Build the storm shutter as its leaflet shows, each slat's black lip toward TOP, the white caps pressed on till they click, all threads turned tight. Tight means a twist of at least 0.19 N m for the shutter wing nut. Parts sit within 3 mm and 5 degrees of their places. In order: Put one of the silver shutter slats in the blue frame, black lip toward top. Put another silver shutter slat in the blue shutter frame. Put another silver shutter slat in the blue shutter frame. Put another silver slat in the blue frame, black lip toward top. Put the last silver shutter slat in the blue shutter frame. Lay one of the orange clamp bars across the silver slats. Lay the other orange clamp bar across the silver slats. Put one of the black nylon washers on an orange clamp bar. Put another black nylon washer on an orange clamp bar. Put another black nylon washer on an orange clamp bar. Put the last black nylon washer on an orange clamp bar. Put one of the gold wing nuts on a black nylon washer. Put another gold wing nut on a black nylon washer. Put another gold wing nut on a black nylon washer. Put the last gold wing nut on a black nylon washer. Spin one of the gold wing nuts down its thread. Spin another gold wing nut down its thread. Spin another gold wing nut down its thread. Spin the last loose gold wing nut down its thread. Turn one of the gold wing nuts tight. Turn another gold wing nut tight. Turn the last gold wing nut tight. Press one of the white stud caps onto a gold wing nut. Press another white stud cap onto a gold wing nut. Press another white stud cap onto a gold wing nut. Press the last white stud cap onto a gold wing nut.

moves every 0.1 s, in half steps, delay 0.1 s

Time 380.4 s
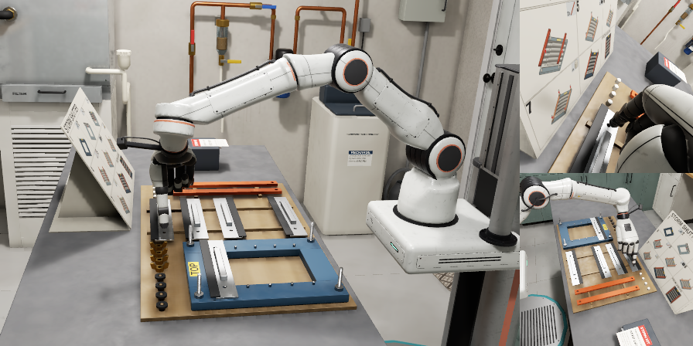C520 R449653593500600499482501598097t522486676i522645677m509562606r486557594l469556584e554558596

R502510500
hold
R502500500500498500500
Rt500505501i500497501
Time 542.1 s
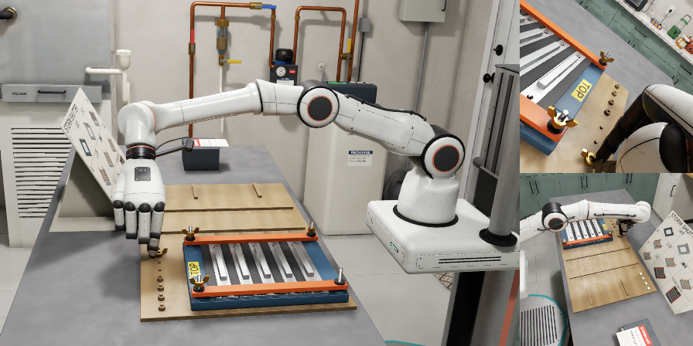C520 R450656548502600493518493402000t521557677i523577678m509562601r486557590l470556581e539582603

R502498500m500500496r500501496
R504490501m500500496r500501496l500501497
R506478497m500500496r500501496l500501497
R518466484m500500496r500501496l500501497
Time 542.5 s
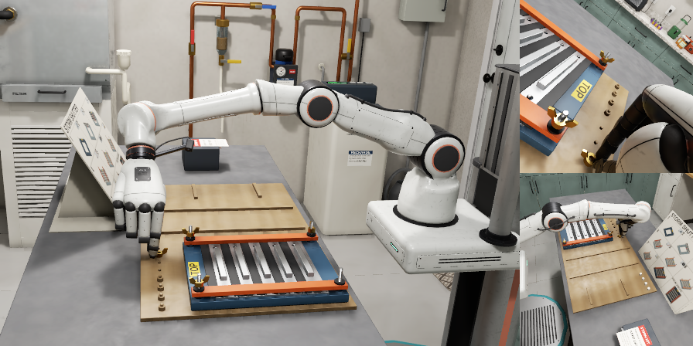C520 R450656548502600493518493402000t521557677i524577678m509562597r486558586l470557577e539581603

R535460468t502512496m500500496r500501496l500501497
R557464449m500500496r500501497
R575470438
R588474435m500501497r499502499l500501499
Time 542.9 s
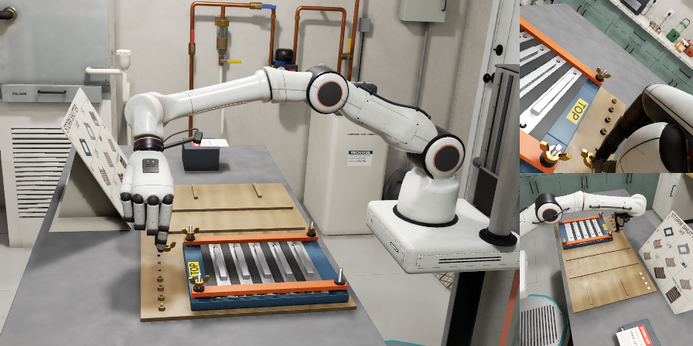C520 R459648539501600493518493402000t522557677i524577678m509563591r486559580l469559573e548565600

R591476442
R594476448
R599478453
R603478460
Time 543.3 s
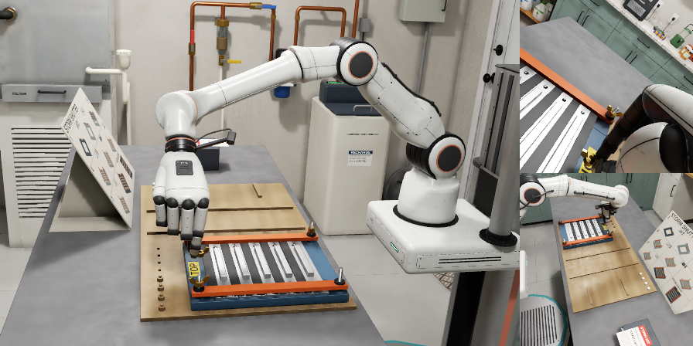C520 R476644527501600494518494402000t522557677i524577678m509564589r486560580l469560572e559552597

R604478464
R603478470
R609480473
R610482477
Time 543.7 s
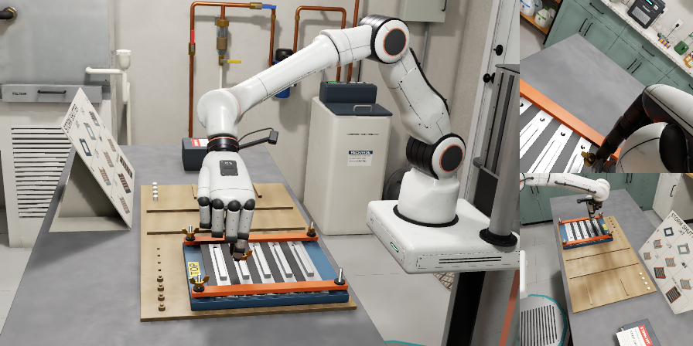C520 R502639518501600494518494402000t522557677i524577678m509564589r485560580l469560572e579537598

R610482481
R609482485
R607484487
R598488491
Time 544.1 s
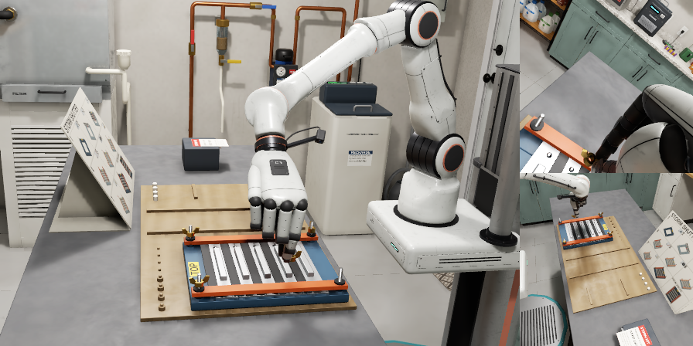C520 R523636513501600494518494402000t522557677i524577678m509564589r485560580l469560572e592530601

R584492493
R555498498498500498500
R528504500
R510504501
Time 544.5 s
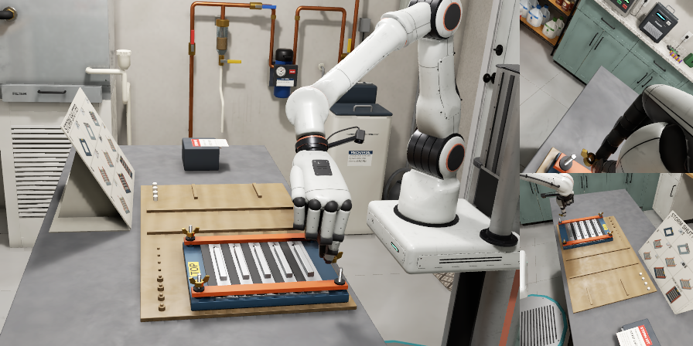C520 R541635511500600493517493402000t522557677i524577678m509564589r485560580l469560572e603526605

R502500502
hold
hold
hold
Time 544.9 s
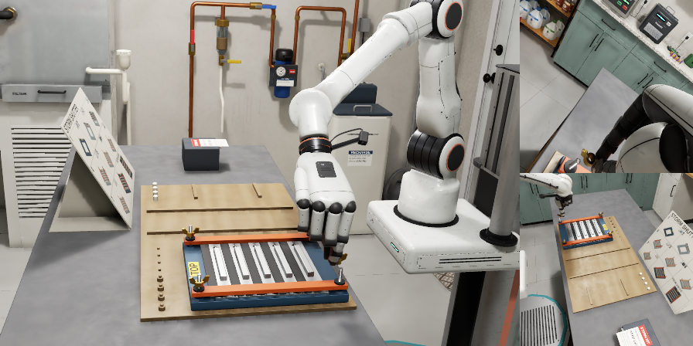C520 R542635511501600493518493402000t522557677i524577678m509564589r485560580l469560572e604526605

hold
hold
R499498504
hold
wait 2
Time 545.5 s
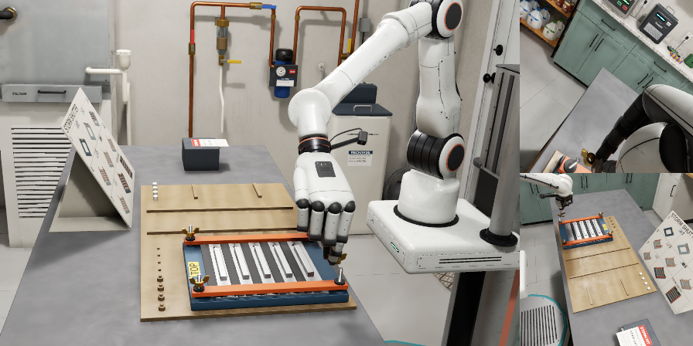C520 R542635511501600493518493402000t522557677i524577678m509564589r485560580l469560572e603526605

R507502505
R515506508
R515508508
R511508506
R506506501
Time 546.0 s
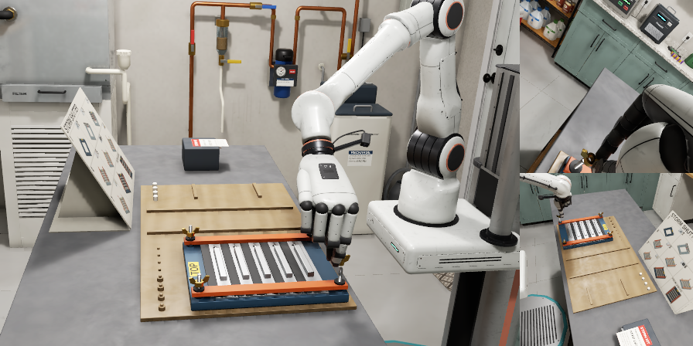C520 R544637512501600493518493402000t522557677i524577678m509564589r485560580l469560572e604526606

R500506498
R500506498
R500506500
R500506502
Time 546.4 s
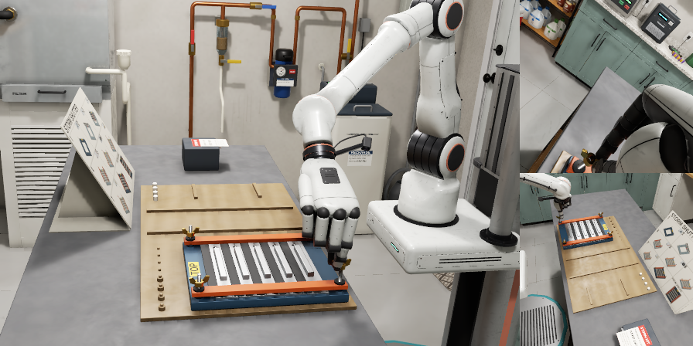C520 R545639512502600493518493402000t522557677i524577678m509564589r485560580l469560572e604526605

R500506502
hold
R502500502
hold
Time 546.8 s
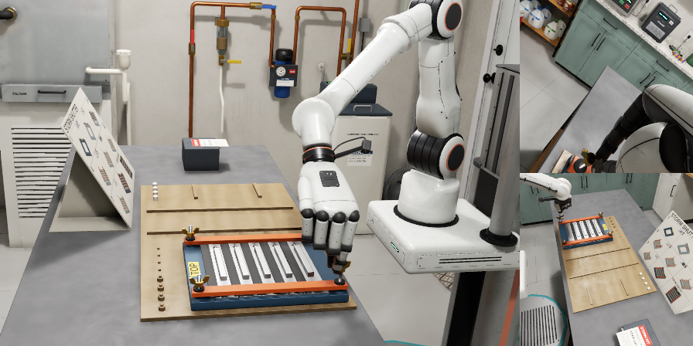C520 R545640512502600493518493402000t522557677i524576678m509564589r485560580l469560572e603526605

hold
R500502502
R500508502
R502514502
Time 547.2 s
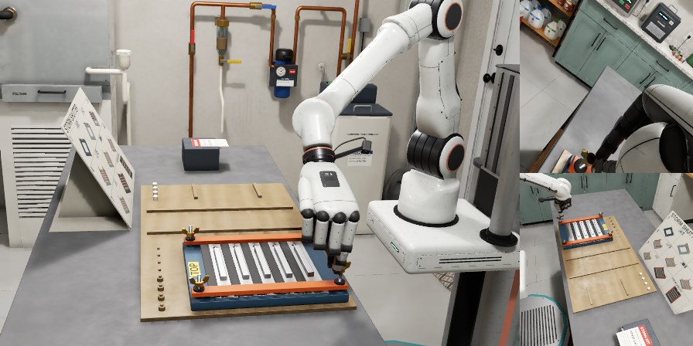C520 R545641512502600493518493402000t522557677i524576678m509564589r485560580l469560572e603526605

R502518502
R502514502
R500508502
hold
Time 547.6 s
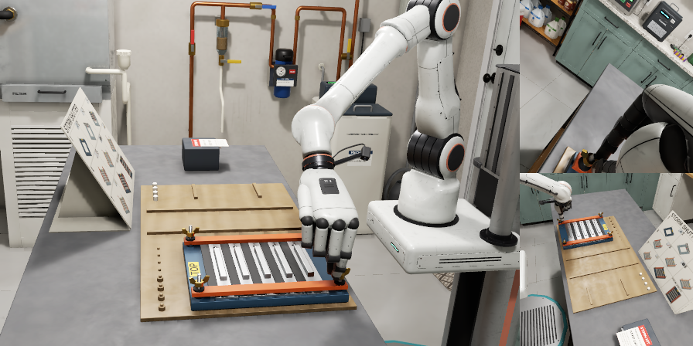C520 R545644512502600493518493402000t522557677i524576678m509564589r485560580l469560572e601527604

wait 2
Rt502509497i501491497
Rt500503499i500497499
Rt500499500i500501500
Rt500499500i500501500
Rt500499500i500502500
Rt500498500i500502500
Rt500495500i499506500m500499503r500499502l500499502
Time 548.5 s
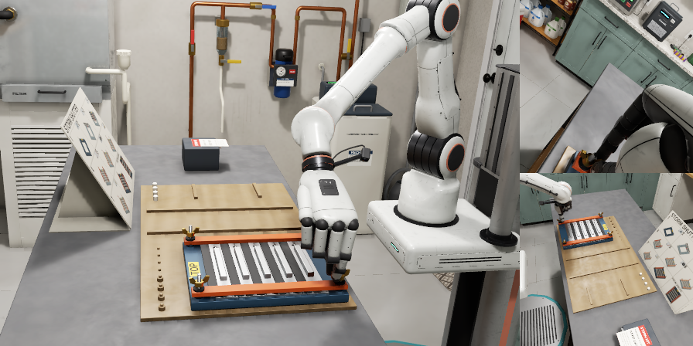C520 R545644512501600493518493402000t522554677i524578678m509564589r485560580l469560572e601527604

Rt500493500i499508500r500498506l500500504
Ri499506500m500499510r500499505l501498505
Ri499503500m500499506r500498509l502497508
Rm500497507
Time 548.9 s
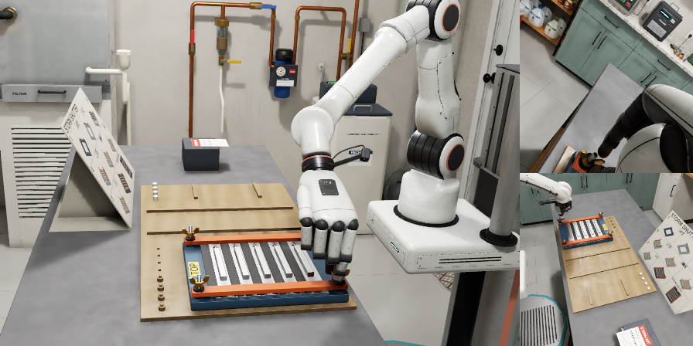C520 R545644512501600493518493402005t521547677i523585678m509562594r486559585l468559576e601527603

Rm500498505r500499506l501498504
Rm500499505r500500503l500500502
R502492502l500500502
R501484504m500501502r500500501
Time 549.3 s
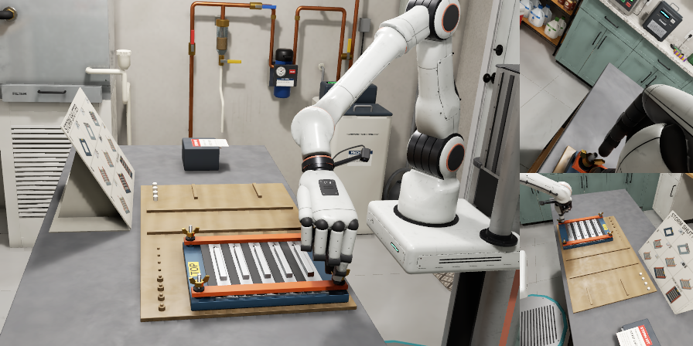C520 R545644512502600493518493402005t522547677i522586678m509560602r486557593l470556583e602527604

R501474504m500501502
R500468502m499501502
R500472502m499501502
R502482502
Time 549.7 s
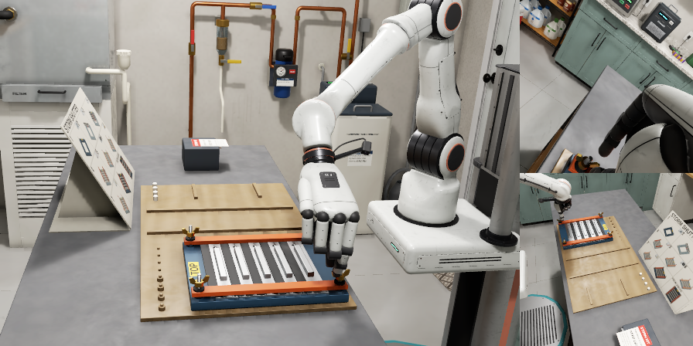C520 R545640512501600493517493402006t522547677i522586678m509561605r486557594l469556584e603526605

R502490502
hold
hold
hold
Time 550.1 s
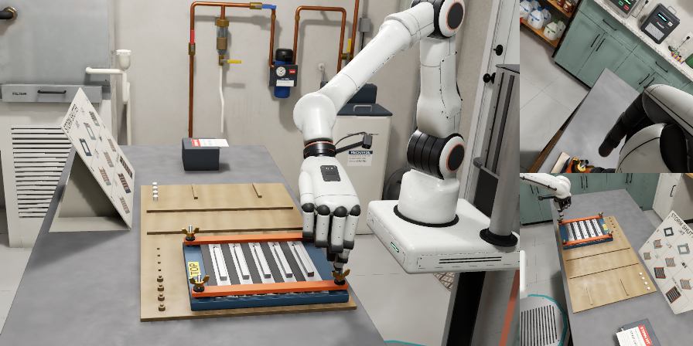C520 R545637512501600493518493402006t522547677i522586678m508561606r486557594l469556584e604526606

Rt506502500i499505501m500500501
Rt539519495i498536501m499502521r500499507l501500502
Rt564544477i504579489m497543565r498513549l499501523
Rt560565455i512597467m496618559r491573576l490531557
Rt524572441m498640514r490634541l474590550
